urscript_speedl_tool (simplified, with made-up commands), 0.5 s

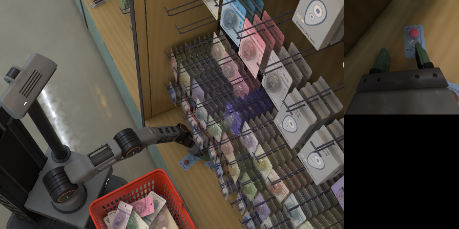R 218 1917 753, 81 48 -34, -39 1 -92, 60. Camera 1949, 2 89 45, 100 -2 0

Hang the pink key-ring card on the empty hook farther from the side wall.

speedl(in_tool([0.032, 0.056, 0.068, -0.12, -0.01, 0.06]), a=5)
rq_move(92)
